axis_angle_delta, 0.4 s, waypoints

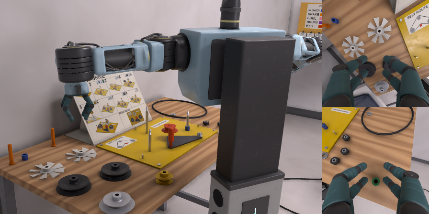R 492 -449 91, 42 49 -77, 76 -65 0, 35, tips 19 -26 131, 19 26 131, -19 25 131, -19 -26 131. L 305 450 201, 0 0 -100, 0 -100 0, 33, tips 19 25 131, 19 -25 132, -19 -25 132, -19 24 132. Base. Camera -880 662 608, 87 -40 -30, -41 -91 2

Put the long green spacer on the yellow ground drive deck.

right position: -0.1 0.0 -4.1; rotation: 0.20 0.30 -0.93 0.1; index: 0.0 0.0 0.0; middle: 0.0 0.0 0.0; ring: 0.0 0.0 0.0
left position: 0.0 0.0 0.0; gripper: 3.3; thumb: 0.0 0.0 0.0; index: 0.0 0.1 0.0; middle: 0.0 0.1 0.0; ring: 0.0 0.0 0.0
base: 0.0 0.0 0.0
